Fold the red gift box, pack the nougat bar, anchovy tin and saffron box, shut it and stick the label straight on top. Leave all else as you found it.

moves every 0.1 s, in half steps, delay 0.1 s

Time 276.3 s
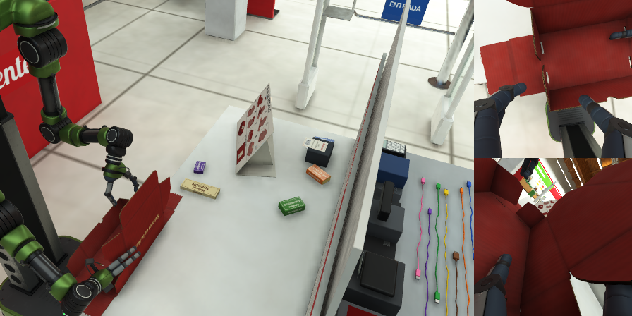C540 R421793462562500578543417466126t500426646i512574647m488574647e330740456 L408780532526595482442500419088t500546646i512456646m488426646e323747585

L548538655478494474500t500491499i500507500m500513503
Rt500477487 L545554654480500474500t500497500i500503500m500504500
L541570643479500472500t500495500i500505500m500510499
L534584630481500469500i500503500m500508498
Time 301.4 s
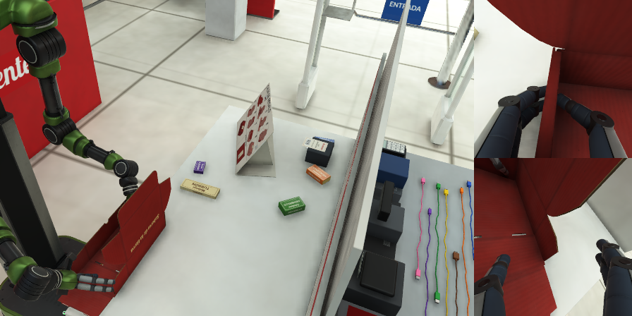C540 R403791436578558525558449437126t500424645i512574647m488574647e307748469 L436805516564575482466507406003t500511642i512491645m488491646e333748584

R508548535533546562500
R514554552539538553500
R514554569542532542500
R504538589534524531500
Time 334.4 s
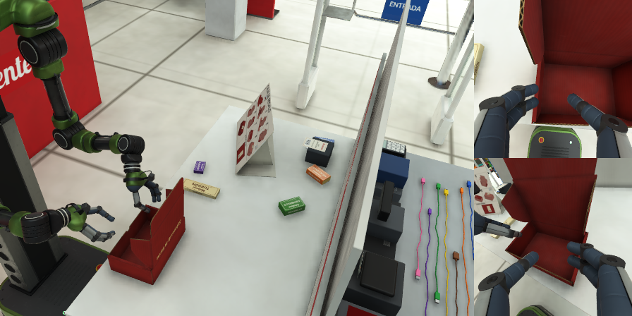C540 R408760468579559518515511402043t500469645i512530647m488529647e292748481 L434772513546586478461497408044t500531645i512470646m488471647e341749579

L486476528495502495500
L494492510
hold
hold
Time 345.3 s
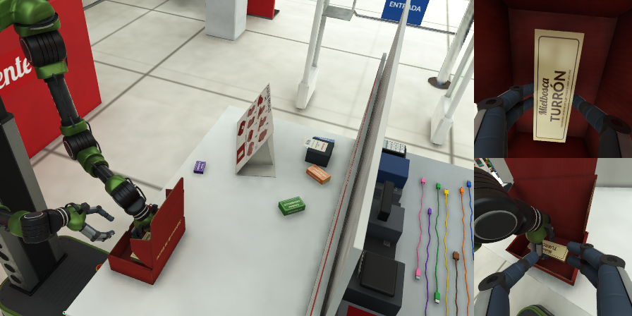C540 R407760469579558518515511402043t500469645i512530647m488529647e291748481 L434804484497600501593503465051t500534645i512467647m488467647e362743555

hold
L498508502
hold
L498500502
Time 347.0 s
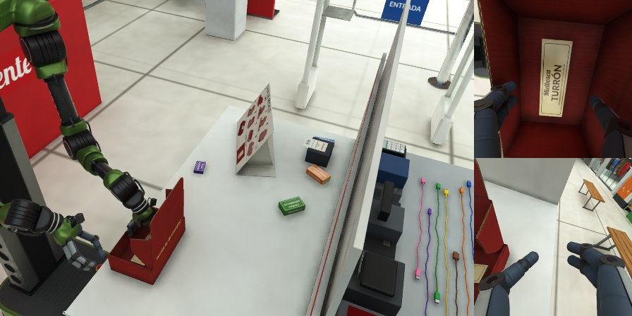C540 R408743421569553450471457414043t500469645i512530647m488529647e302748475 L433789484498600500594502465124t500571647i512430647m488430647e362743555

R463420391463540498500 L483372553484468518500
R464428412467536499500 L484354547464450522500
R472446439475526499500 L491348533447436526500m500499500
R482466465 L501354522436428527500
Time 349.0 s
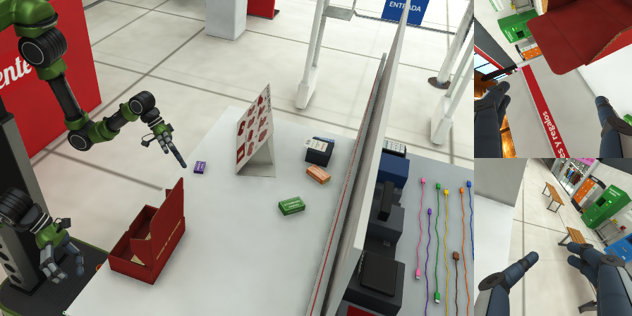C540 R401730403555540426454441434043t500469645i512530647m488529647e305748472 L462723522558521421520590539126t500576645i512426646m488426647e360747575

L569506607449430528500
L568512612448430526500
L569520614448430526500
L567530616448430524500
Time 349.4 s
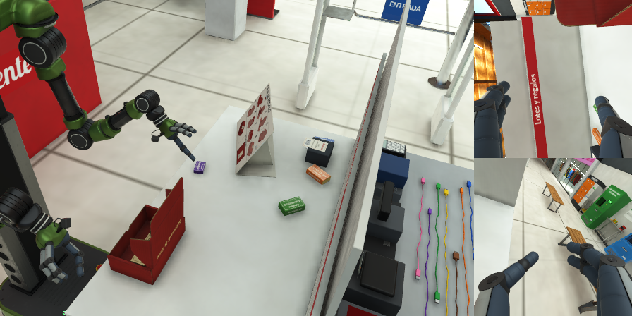C540 R401730403555540426454441434043t500469645i512530647m488529647e305748472 L474724540581513443495599515126t500576645i512426646m488426647e358747578

L570538618448430524500
L572548619446430523500
L577554616445428519500
L585564612444428517500
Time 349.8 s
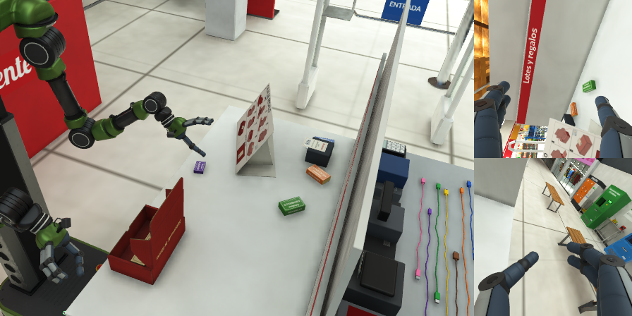C540 R401730403555540426454441434043t500469645i512530647m488529647e305748472 L487731559596512474483597481126t500576645i512427646m488426647e359747579

L584564598447434512500
L577558577455444508500
L557544553468458505500
L533524529482476502500
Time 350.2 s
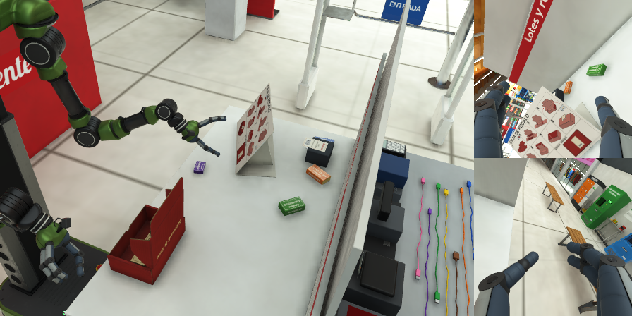C540 R402730403555540426454441434043t500469645i512530647m488529647e305748472 L499741573599515503489587452126t500576645i512426646m488426647e364745580

hold
hold
hold
hold
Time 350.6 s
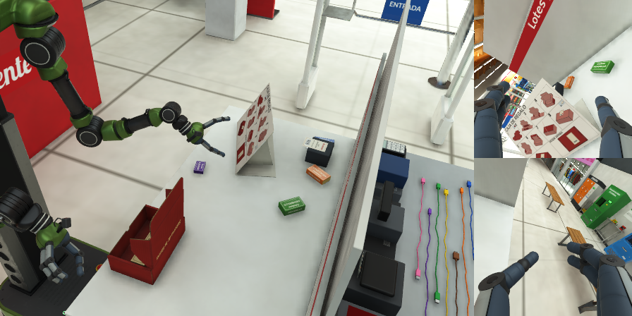C540 R401729403555540426454441434043t500469645i512530647m488529647e305748472 L501742575599515507491585448126t500576645i512427646m488426647e366745580

hold
hold
L500498498
hold
R500498498
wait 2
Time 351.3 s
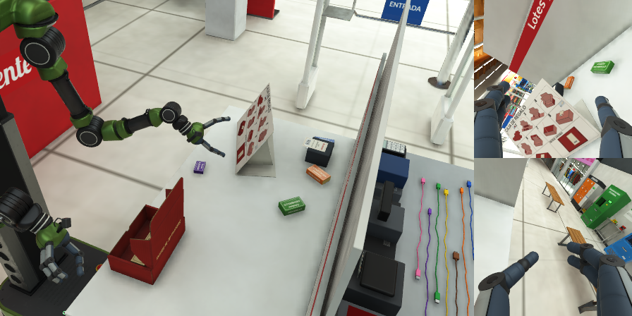C540 R402730403555540426454441434043t500469645i512530647m488529647e306748472 L501742574599515507490585449126t500576645i512426646m488426647e366745580

R498500500
hold
R496498501 L498496500
R496490501e500490500 L498488500e502488500
R498474500e500474500 L498472500e502474500
R498454500e503456497 L498454500e502456500
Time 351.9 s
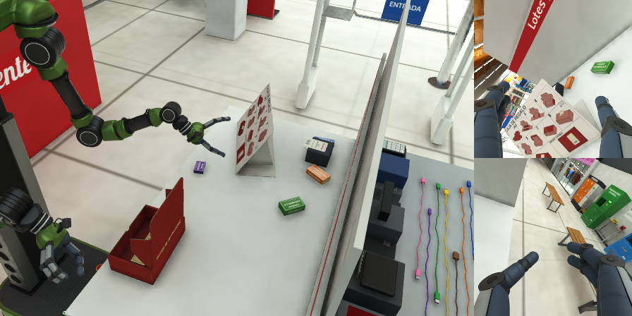C540 R402729403555540426454441434043t500469645i512530647m488529647e305747472 L502741574599515507490585449126t500576645i512426646m488426647e366744580

R498438500e507446496 L496436501e504446499
R496432501e509442494 L496430501e504442499
R498434500e507442496 L498432500e504442499
R498440500e503442497 L498440500e502442500
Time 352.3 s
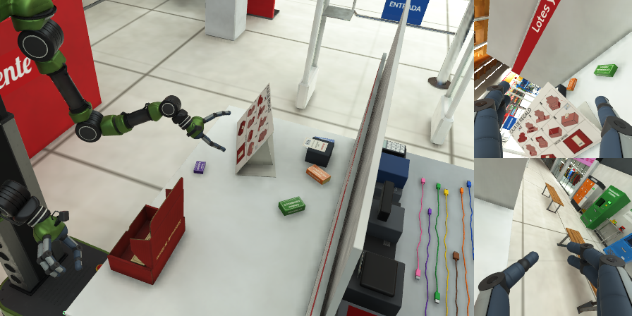C540 R402720403555540426454441434043t500469645i512530647m488529647e306738472 L501732575599515507491585449126t500576645i512426646m488426647e366735580

R498442500e502442500 L498444500e502442500
R498446500e498442500 L498448498e500442500
R496458501e495446503 L498458498e498446498
hold
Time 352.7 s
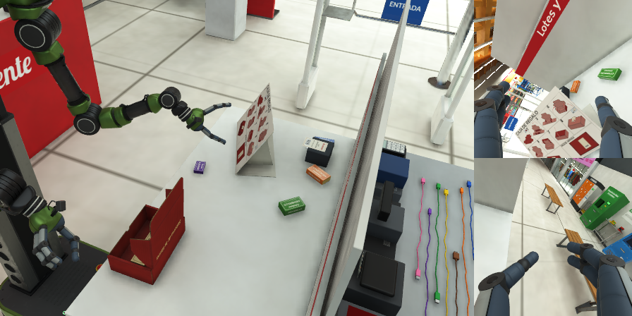C540 R402711403555540426454441434043t500469645i512530647m488529647e306729472 L502723574599515507490585449126t500576645i512426646m488426647e366726580

L496488501
R498496500
hold
hold
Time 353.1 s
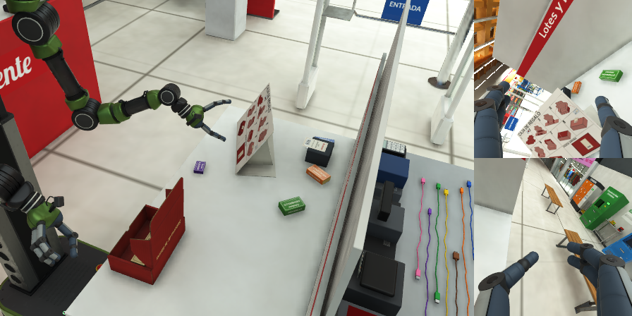C540 R402709403555540426454441434043t500469645i512530647m488529647e305727472 L501721574599515507490585449126t500576645i512426646m488426647e366724580

hold
hold
B501502500
B502506499
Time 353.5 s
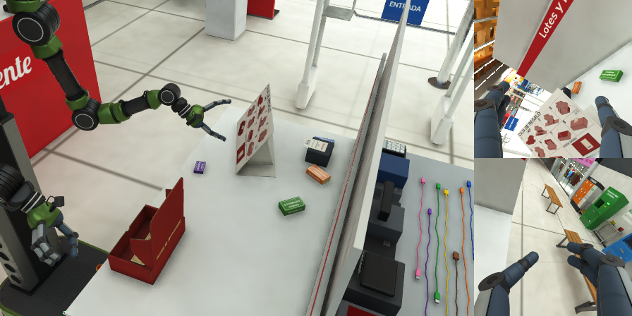C540 R402709403555540426454441434043t500469645i512530647m488529647e306727472 L501721574599515507491585449126t500576645i512426646m488426647e366724580

B505513497
B508519496
B510525495
B512531494
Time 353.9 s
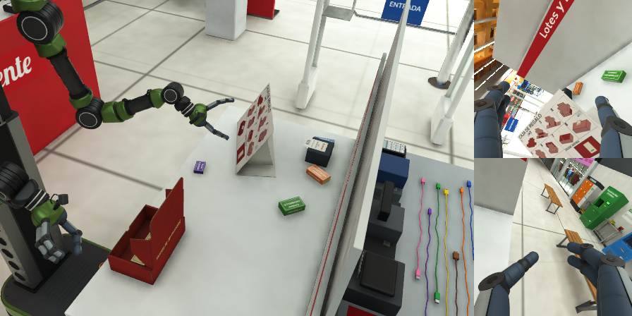C540 R406709407554540426453441434043t500469645i512530647m488529647e310727478 L507721577599515506490585449126t500576645i512427646m488426647e372724585

B515537492
B517542491
B519546490
B520551489
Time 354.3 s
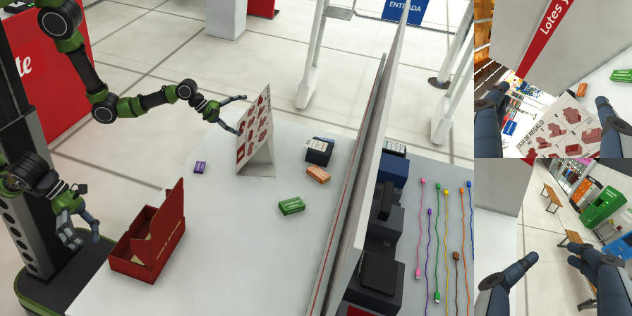C540 R415709417552540425451441435043t500469645i512530647m488529647e322727490 L521721585599515503489585449126t500576645i512426646m488426647e386724595

B522555488
B524559487
B526562487
B527565486
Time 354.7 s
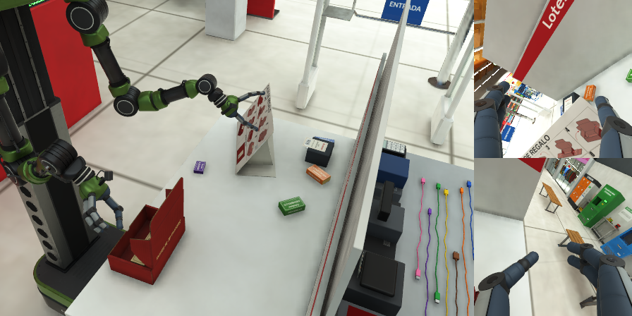C540 R429709431549540423449441437043t500469645i512530647m488529647e339727508 L541721595599515500487585450126t500576645i512426646m488426647e406724610

B527567485
B528569485
B529571485
B530572485
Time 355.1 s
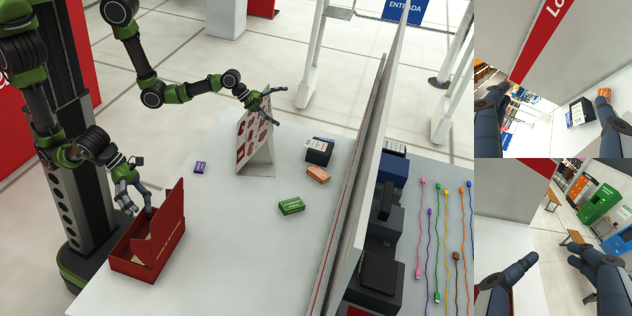C540 R447709448546540421446441440043t500469645i512530647m488529647e359727527 L565721606599515495485585450126t500576645i512427646m488426647e431724627

B529572485
B529571485
B529570485
B528568485
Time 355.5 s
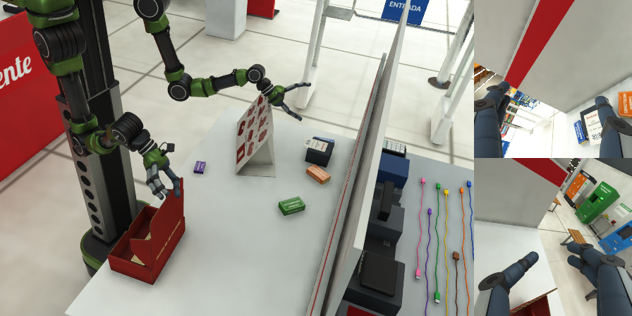C540 R466709464543540419444441442043t500469645i512530647m488529647e382727547 L592721617598515491482585451126t500576645i512426647m488426647e458724644

B527566485
B526564486
B525561487
B523558488
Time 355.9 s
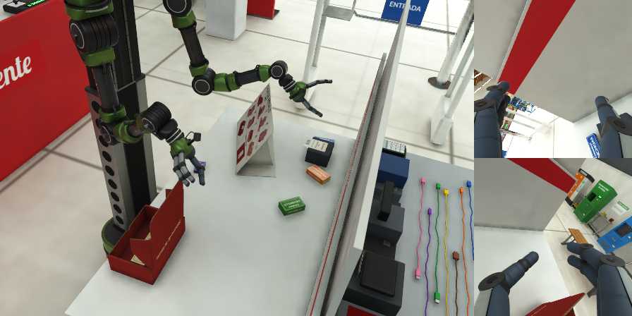C540 R484709477539540417441441444043t500469645i512530647m488529647e403727564 L615721626598515487480585451126t500576645i512426646m488426647e483724657

B522554488
B520550489
B518544491
B516539492
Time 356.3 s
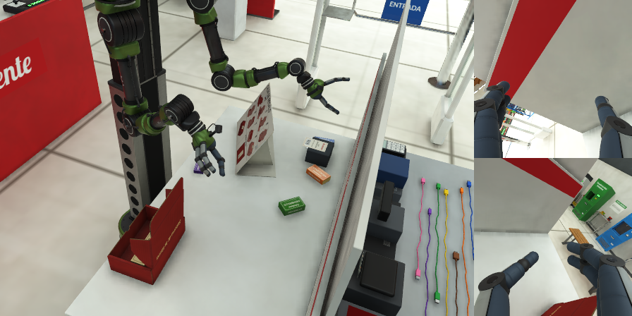C540 R498709487536540416440441446043t500469645i512530647m488529647e419727577 L634722632598515484479585452126t500576645i512427646m488426647e503724667

B514534493
B512529494
B509523495
B507517496
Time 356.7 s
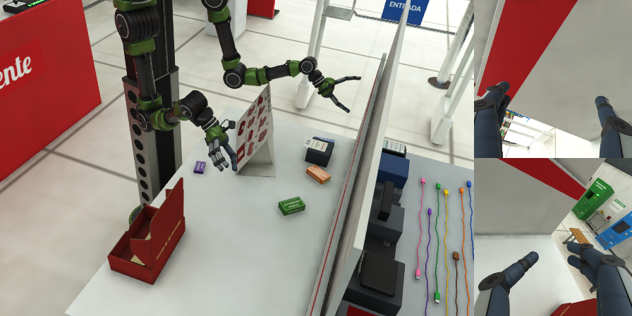C540 R507709493535540415439441447043t500469645i512530647m488529647e430727584 L645721635597515482478585452126t500576645i512426646m488426647e515724673

B504510497
hold
hold
hold
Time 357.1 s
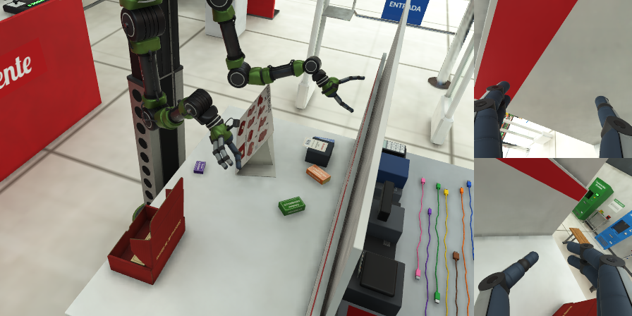C540 R508709494535540415439441448043t500469645i512530647m488529647e432727585 L647721635597515482478585453126t500576645i512427646m488426647e517724674

hold
hold
hold
L507516519488486508500
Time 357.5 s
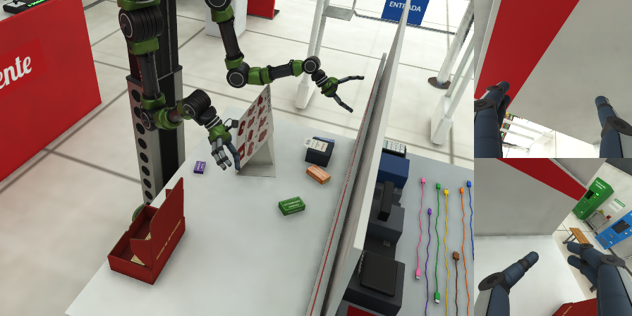C540 R508709494535540415439441448043t500469645i512530647m488529647e432727585 L647721635597515482478585453126t500576645i512426646m488426647e517724674

L514532536478472518500
L519556558462454531500
L521572572452440538500
L516582579446432544500
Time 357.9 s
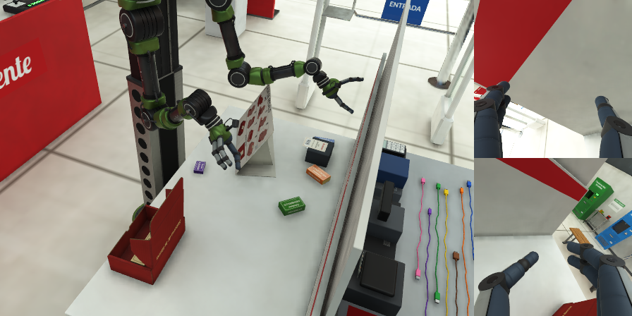C540 R508709494535540415438441448043t500469645i512530647m488529647e432727585 L650729642597526498479573435126t500576645i512426646m488426647e519724674

L509586579444430545500
L499584572444430545500
L491582565445430542500
L483578558447428541500
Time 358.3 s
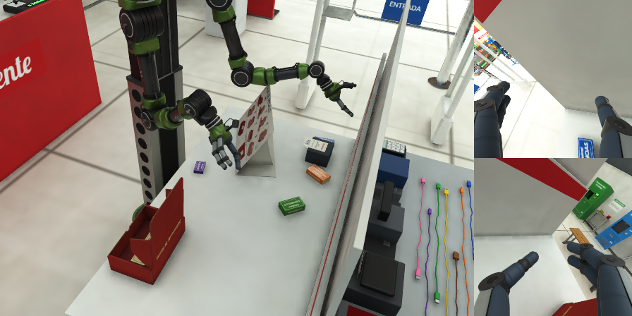C540 R508709494535540415439441448043t500469645i512530647m488529647e432727585 L651743655583551521494546411126t500576645i512426646m488426647e522723675

L477578552447428541500
L473574543446428539500
L469572536446428539500
L467568528445428537500
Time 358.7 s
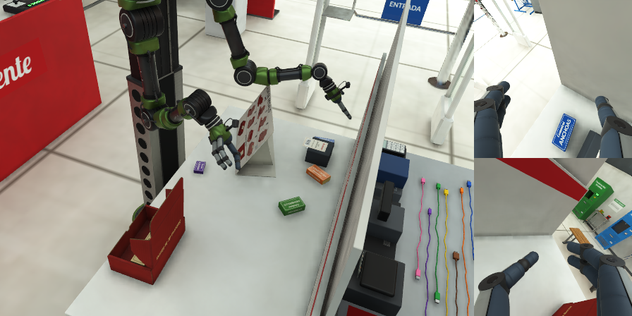C540 R508709494535540415439441448043t500469645i512530647m488529647e432727585 L647756662559575531524520405126t500576645i512426646m488426647e525722675

L464566521445428537500
L463562512445428537500
L464560505443426538500
L465560498441422539500
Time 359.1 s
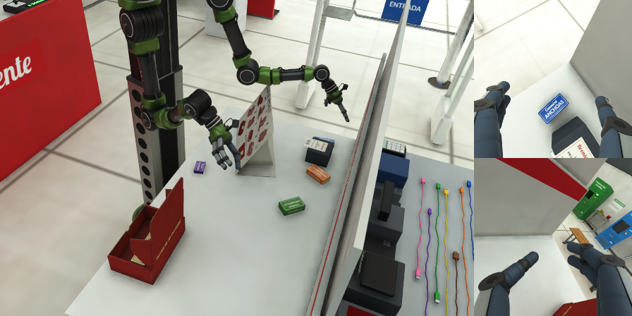C540 R508709494535540415439441448043t500469645i512530647m488529647e432727585 L641767665530593523557501418126t500576645i512426646m488426647e528721676

L466560491440418540500
L471566483438414541500
L476570476438412541500
L480578479448426534500
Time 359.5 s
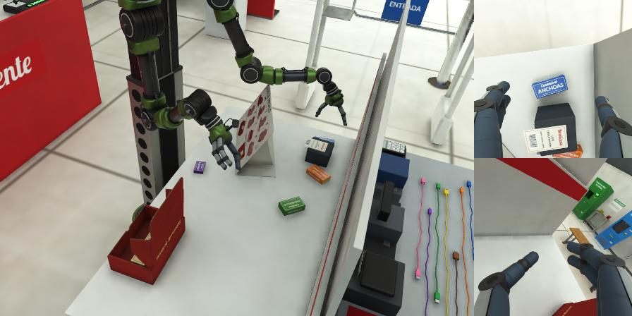C540 R508709494535540415439441448043t500469645i512530647m488529647e432727585 L636778662503600497588496453126t500576645i512426646m488426647e532719678

L485576483461444525500
L490556489478468514500
L493532495
hold
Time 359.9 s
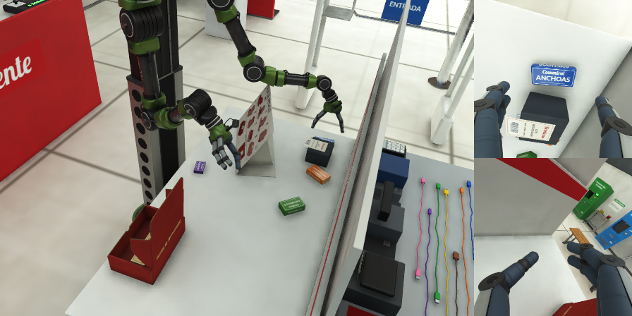C540 R508709494535540415439441448043t500469645i512530647m488529647e432727585 L634788660495598480597501476126t500576645i512427647m488426647e535718678

hold
hold
hold
L497544499
L498586496
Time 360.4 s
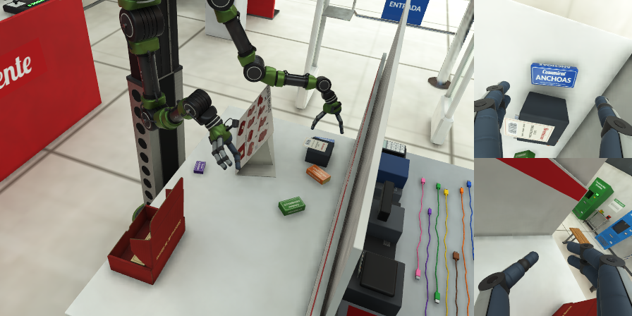C540 R508709494535540415439441448043t500469645i512530647m488529647e432727585 L634788659495598480597500477126t500576645i512426646m488426647e535718678

L495610496
L496600497
L496566500501498497500
hold
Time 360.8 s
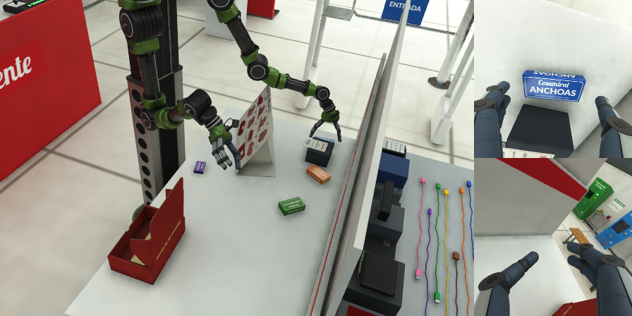C540 R508709494535540415439441448043t500469645i512530647m488529647e432727585 L634804659494598480597501476126t500576645i512426646m488426647e541714678

hold
hold
L497500499500500500500
hold
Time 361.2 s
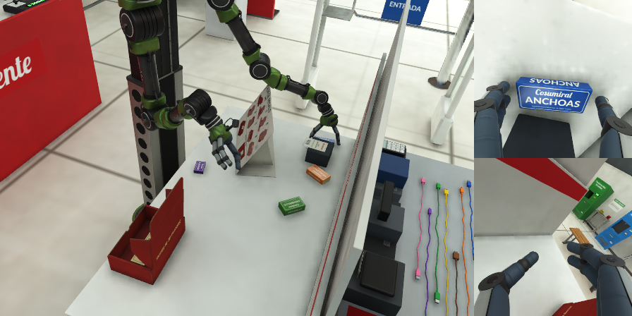C540 R508709494535540415438441448043t500469645i512530647m488529647e432727585 L634807659495598480597500477126t500576645i512426646m488426647e541714678

hold
L498498501
Lt500491500i500509500m500508500
Lt500488500i500512500m500512500
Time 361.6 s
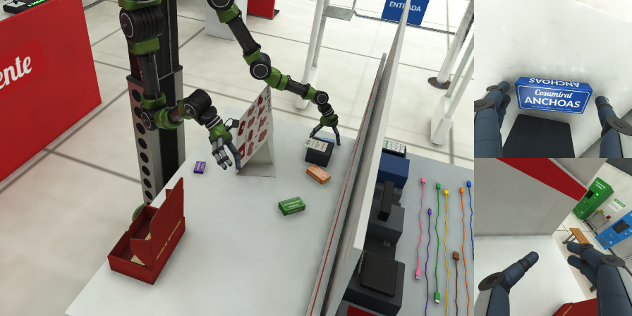C540 R508709494535540415439441448043t500469645i512530647m488529647e432727585 L634807659495598480597500477126t500575646i512427647m488426647e542714678

Lt500489500i500512500m500511500
Lt500489499i500511499m500510499
Lt500498500i500501500m500501500
Lt500490501i500507501m500507501
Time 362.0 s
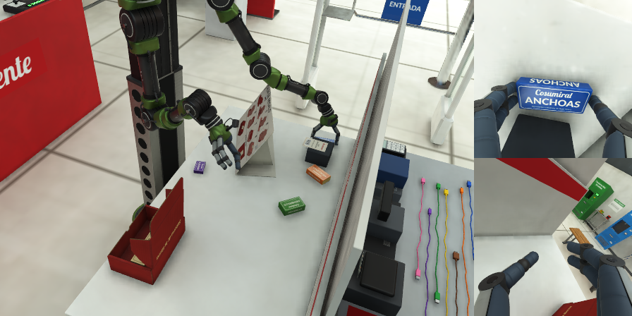C540 R508709494535540415439441448043t500469645i512530647m488529647e432727585 L634807659495598480597500477103t500561646i512441646m488441647e541714678

Lt500481502i500515502m500513502
Lt500473501i500521502m500520502
Li500521501m500520501
Lt500475500i500523501m500522501
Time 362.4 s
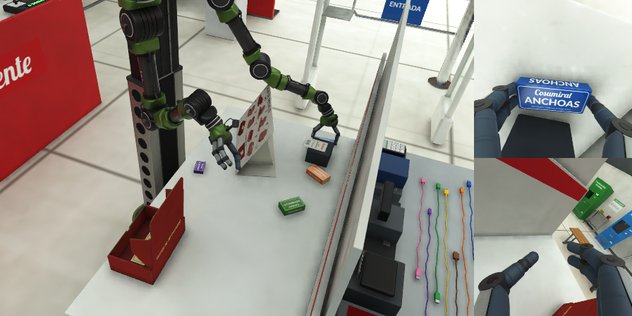C540 R508709494535540415439441448043t500469645i512530647m488529647e432727585 L634807659495598480597500477099t500557646i512442647m488441647e542714678

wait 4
L505484504501500497500
L516462514502500495500
L507434521509508495500
L474412524522524504500
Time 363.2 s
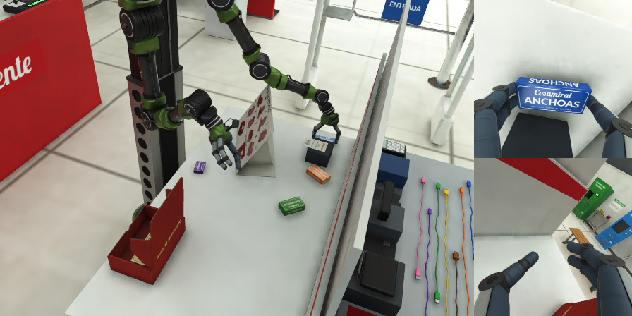C540 R508709494535540415439441448043t500469645i512530647m488529647e432727585 L635803661497598481597499477099t500557646i512442647m488441647e540715678

L432406521540548516500
L395418518555570528500
L390426523566586531500
L413424531572594530500
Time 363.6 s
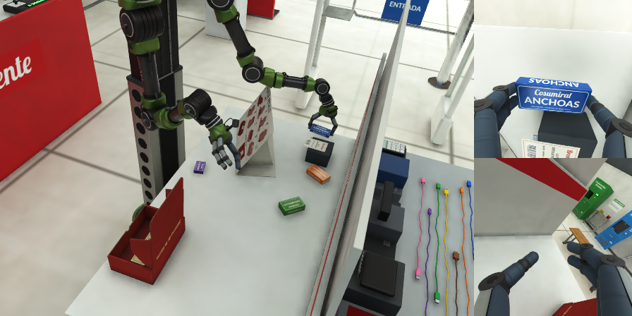C540 R508709494535540415438441448043t500469645i512530647m488529647e432727585 L623790664485598509585518450099t500557646i512442647m488441647e531720677

L459406539572598521500
L506386542570598513500
L544370533564594505500
L568362519558590499500
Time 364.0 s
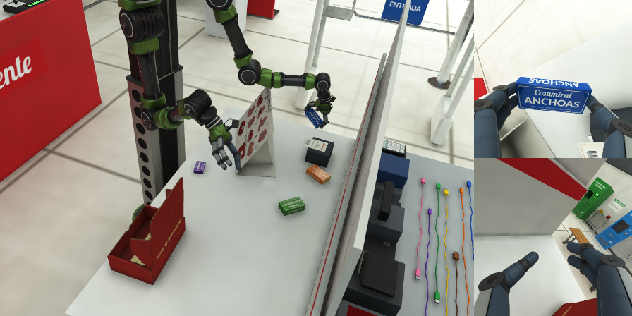C540 R508709494535540415439441448043t500469645i512530647m488529647e432727585 L620774672494586551548548427099t500557646i512442647m488441647e530720673

L580362497553586493500
L586366474546586490500
L583376446541586488500
L575392414535588489500
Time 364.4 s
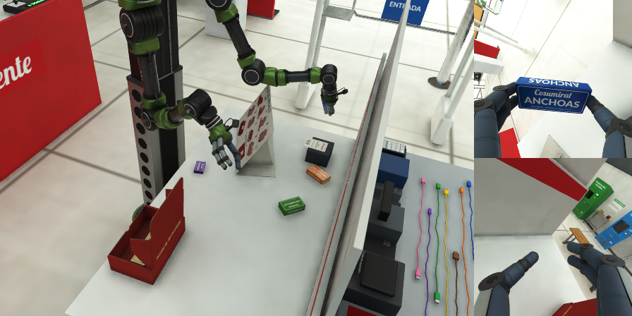C540 R508709494535540415439441448043t500469645i512530647m488529647e432727585 L634753670526569568515566427099t500558646i512442647m488441647e535717668

L560416386528590490500
L541442362521588493500
L518468347516584496500
L498490339511578499500
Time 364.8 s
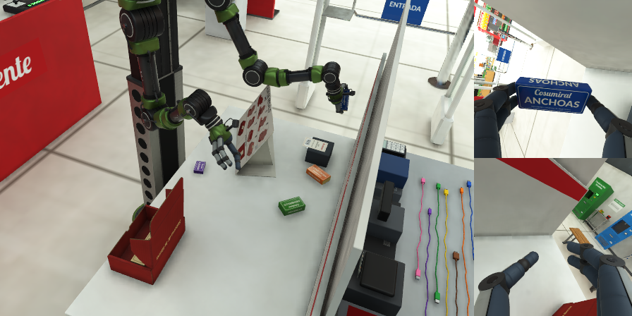C540 R508709494535540415439441448043t500469645i512530647m488529647e432727585 L643742650559558555485576437099t500558646i512442647m488441647e535716663

L480510339508574503500
L464524343505568504500
L451536348501564506500
L438544354499560507500
